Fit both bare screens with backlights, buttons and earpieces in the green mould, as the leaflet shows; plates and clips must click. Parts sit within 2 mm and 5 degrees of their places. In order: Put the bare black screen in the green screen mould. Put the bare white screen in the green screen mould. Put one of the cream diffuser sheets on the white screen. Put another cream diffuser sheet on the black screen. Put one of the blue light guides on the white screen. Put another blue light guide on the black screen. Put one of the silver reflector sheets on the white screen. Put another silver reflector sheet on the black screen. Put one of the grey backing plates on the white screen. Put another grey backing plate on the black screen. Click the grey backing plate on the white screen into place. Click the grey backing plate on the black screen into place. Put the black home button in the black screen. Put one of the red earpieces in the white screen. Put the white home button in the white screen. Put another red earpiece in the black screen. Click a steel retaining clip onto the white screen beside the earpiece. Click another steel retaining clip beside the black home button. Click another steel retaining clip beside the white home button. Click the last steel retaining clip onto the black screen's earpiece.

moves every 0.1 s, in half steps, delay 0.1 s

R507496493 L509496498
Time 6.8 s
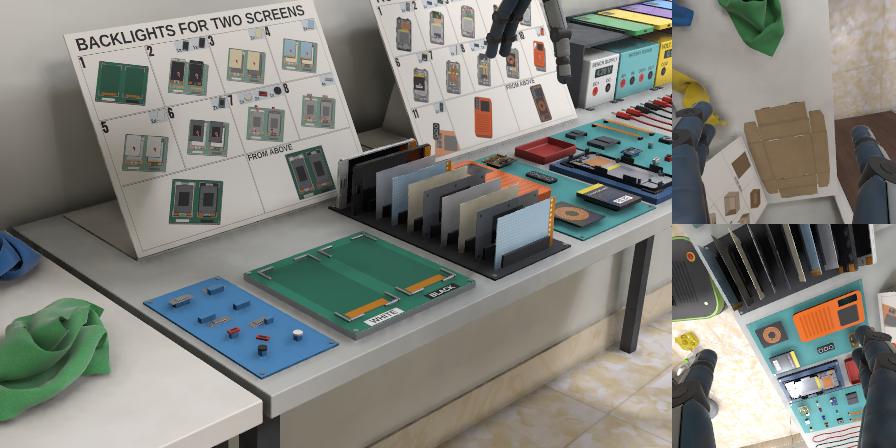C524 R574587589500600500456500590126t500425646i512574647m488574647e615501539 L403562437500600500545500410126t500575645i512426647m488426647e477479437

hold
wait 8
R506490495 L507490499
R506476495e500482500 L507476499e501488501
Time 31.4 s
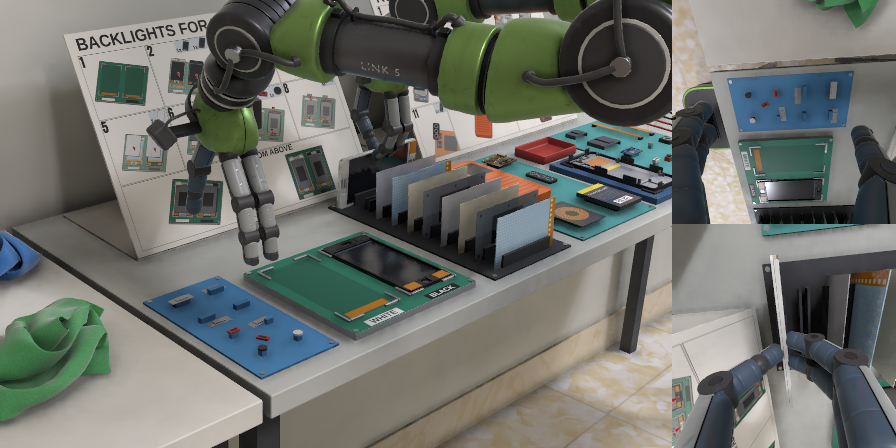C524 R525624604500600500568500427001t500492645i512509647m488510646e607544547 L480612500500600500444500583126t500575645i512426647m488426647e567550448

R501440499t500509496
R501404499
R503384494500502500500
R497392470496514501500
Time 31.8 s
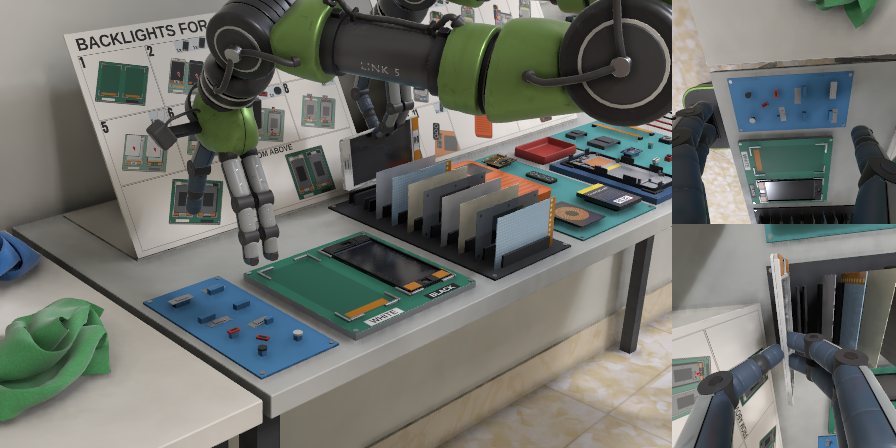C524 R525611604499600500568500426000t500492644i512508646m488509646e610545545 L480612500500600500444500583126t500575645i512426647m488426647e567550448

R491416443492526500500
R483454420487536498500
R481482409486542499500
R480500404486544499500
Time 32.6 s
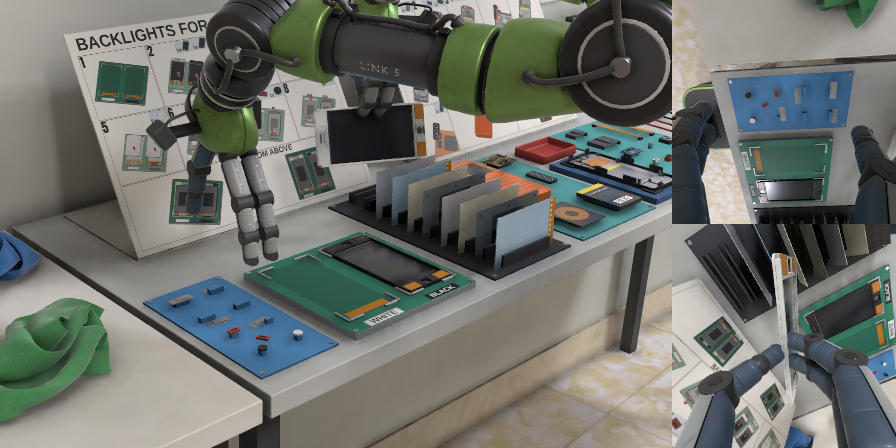C524 R519602576495599486529488405000t500492644i512508646m488509646e608545538 L480612500500600500444500583126t500575645i512426647m488426647e567550448

R481504403486544499500
R481506403486544499500
R483506404484544501500
R483506404484544501500
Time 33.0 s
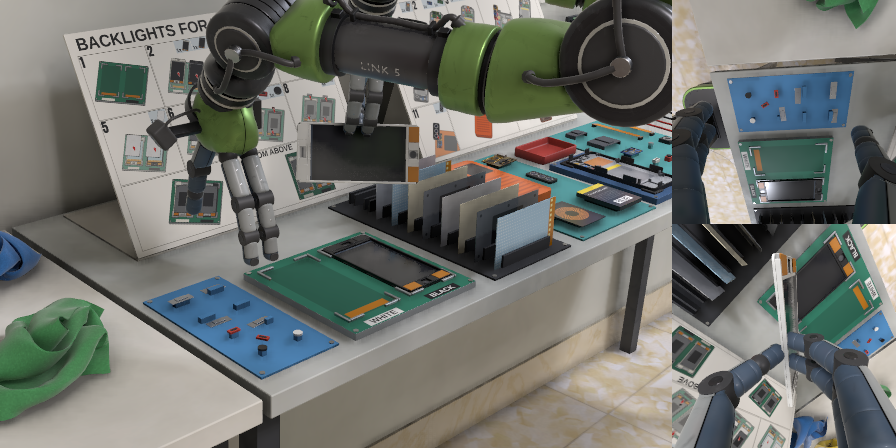C524 R515603559491598480504481402000t500492644i512508646m488509646e606545534 L480612500500600500444500583126t500575645i512426647m488426647e567550448

R483504404484546501500
R483508404484546501500
R483510407484544501500
R486518415484544501500
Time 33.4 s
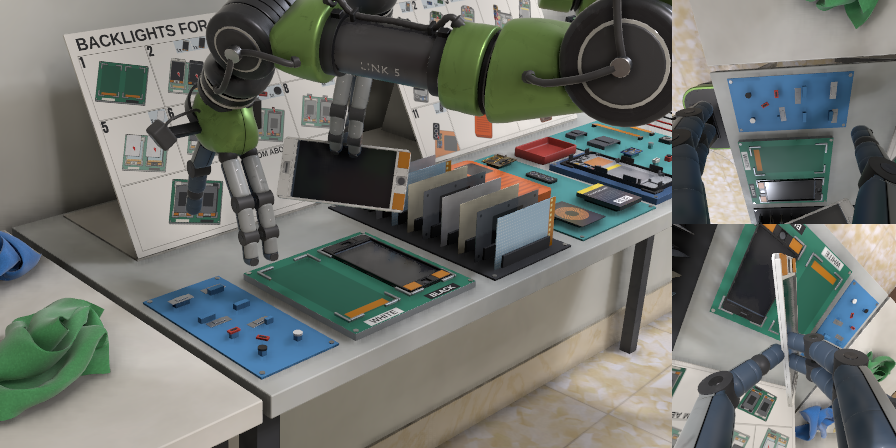C524 R512605543484596475478472407000t500492644i512508646m488509646e603544531 L480612500500600500444500583126t500575645i512426647m488426647e567550448

R487524424484544501500
R491536437484546501500
R494544449484544501500t500507497m500491496
R497556462484544501500
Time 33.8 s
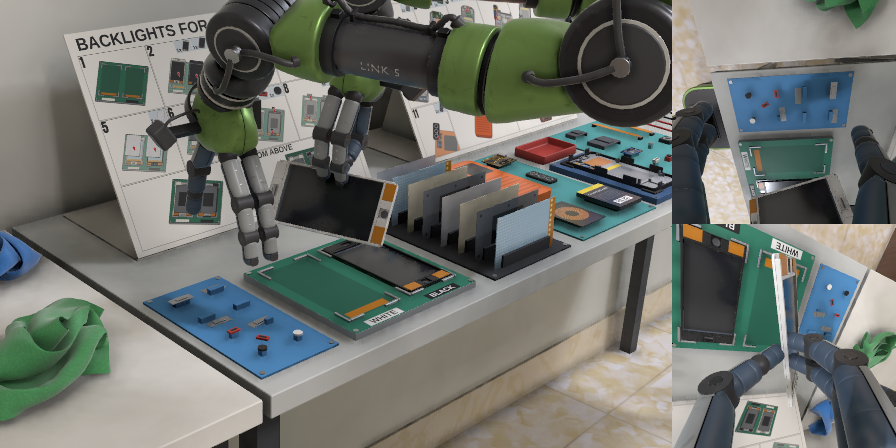C524 R509610531477593472454464418000t500492644i512508646m488509646e600543529 L480612500500600500444500583126t500575645i512426647m488426647e567550448

R498562472484544501500
R499564482486540499500
R502556490489534500500
R502538496493522501500
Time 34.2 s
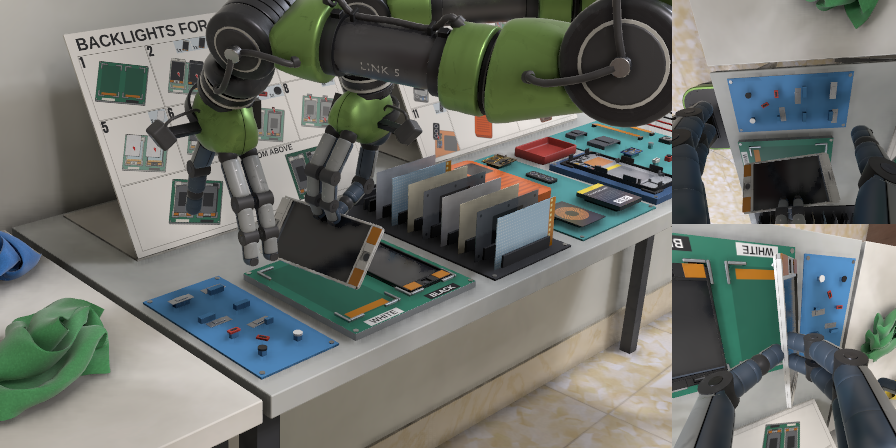C524 R508621527470591471437458435000t500492644i512508646m488509646e598542529 L480612500500600500444500583126t500575645i512426647m488426647e567550448

hold
R503504500
hold
hold
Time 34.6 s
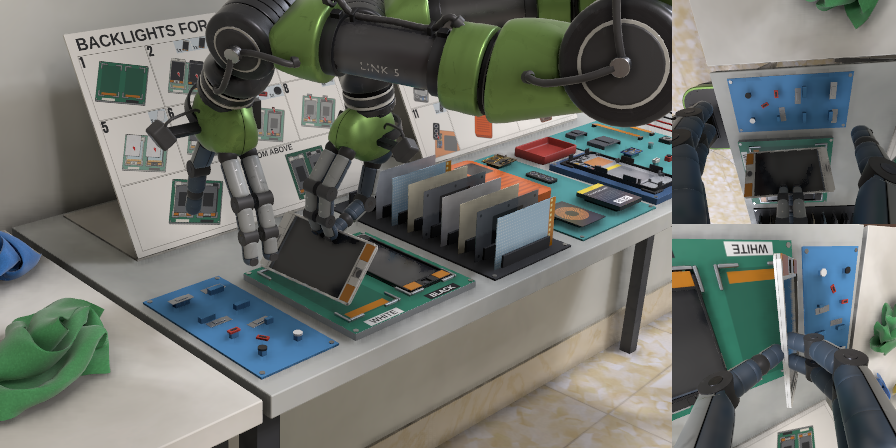C524 R508623527468590471434457439000t500492644i512508646m488509646e598542529 L480612500500600500444500583126t500575645i512426647m488426647e567550448

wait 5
R511504506505502506500
R518512511512504510500
R519516509
R513514505
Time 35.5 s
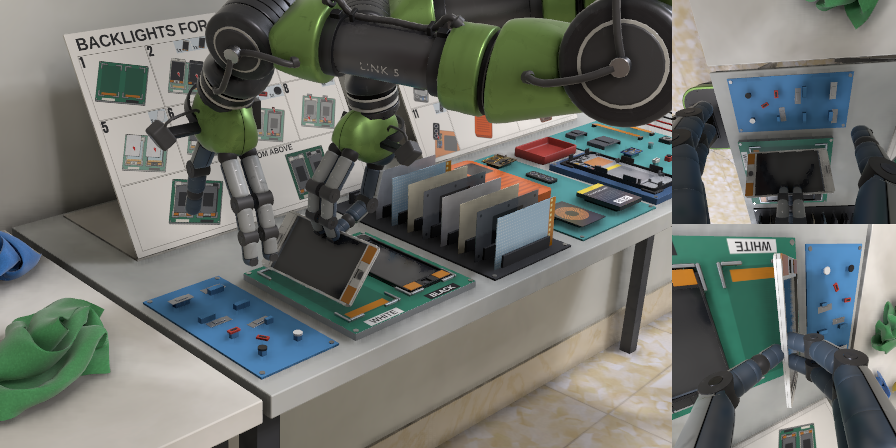C524 R510625528465590475434457438000t500492644i512508646m488509646e602543528 L480612500500600500444500583126t500575645i512426647m488426647e567550448

R506510500503500503500
hold
R503502497
R503500497
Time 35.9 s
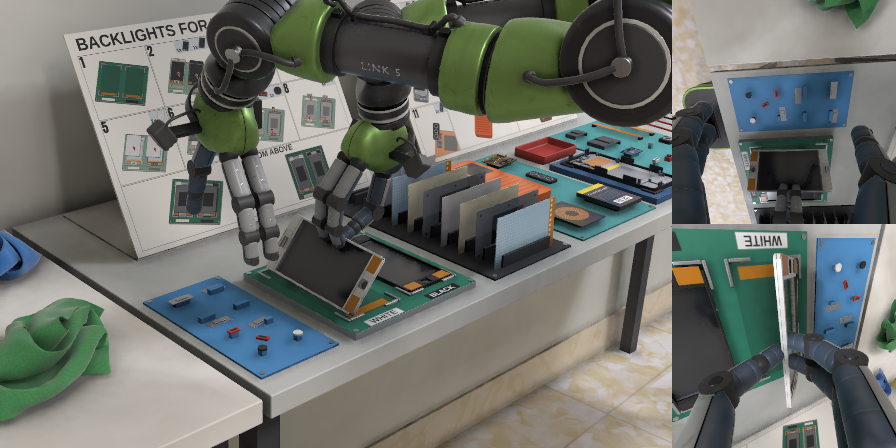C524 R511627529463590477435458437000t500492644i512508646m488509646e602544528 L480612500500600500444500583126t500575645i512426647m488426647e567550448

R500502497496498498500
R496502498494496497500t500505498i500493497m500494497
Rt500502499i500498499m500498499
R497500500t500499500i500501500m500501500
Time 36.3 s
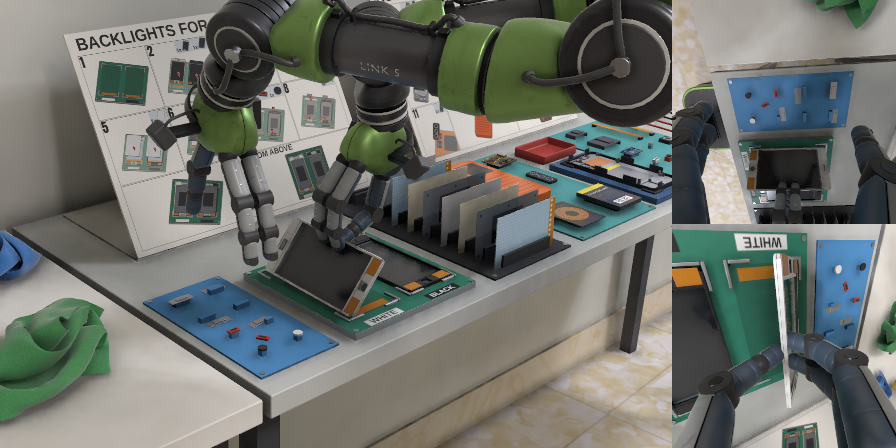C524 R510627528465590475435457437000t500492645i512508646m488509646e600543528 L480612500500600500444500583126t500575645i512426647m488426647e567550448

Rt500498500i500502500m500502500
Rt500497500i500503500m500503500
Rt500496500i500504500m500504500
Rt500488500i500512500m500512500
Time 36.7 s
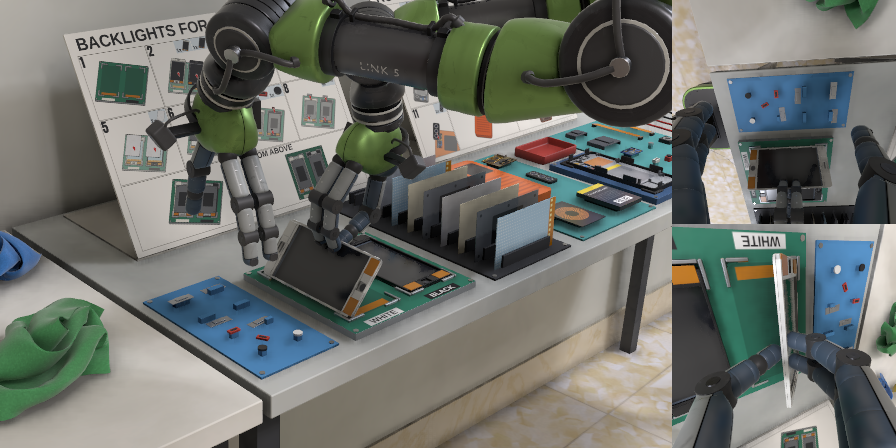C524 R510627528465590474435457437005t500489645i512511646m488512646e600543529 L480612500500600500444500583126t500575645i512426647m488426647e567550448

Rt500483500i500516500m500515500
hold
Rt500492500
hold
